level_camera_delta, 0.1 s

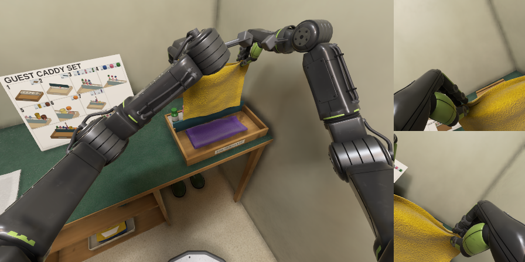R 147 282 579, -31 88 35, -40 -46 79, 2, tips 15 30 124, 21 48 125, 4 46 125, -12 47 121, -28 49 109. L -24 273 503, -7 89 45, 42 44 -80, 2, tips 16 -29 124, 23 -45 124, 4 -47 126, -13 -47 122, -28 -49 109. Base. Head 0 48. Camera 600, 0 75 67, 100 0 0

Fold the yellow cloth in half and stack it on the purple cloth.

R497500500500500499498t501520494i499489495m501496497r500501500 L497500500500500500498t501480494i496508496m501505497r500499500l500499500 B500501501
